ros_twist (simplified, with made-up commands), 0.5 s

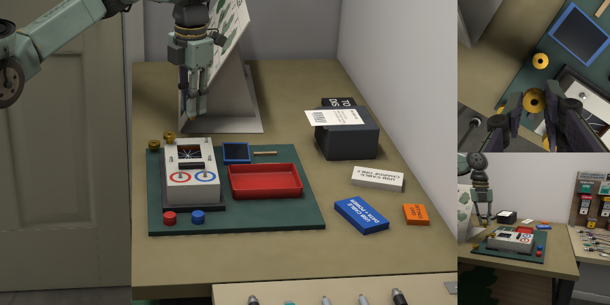R 574 -233 122, 0 -1 -100, 18 -98 1, 22. Camera -85 -1502 767, 45 76 -47, 87 -50 2

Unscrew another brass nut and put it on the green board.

twist: {linear: {x: -0.001, y: 0.012, z: -0.133}, angular: {x: 0.00, y: -0.01, z: -0.97}}
gripper: {position: 0.000}
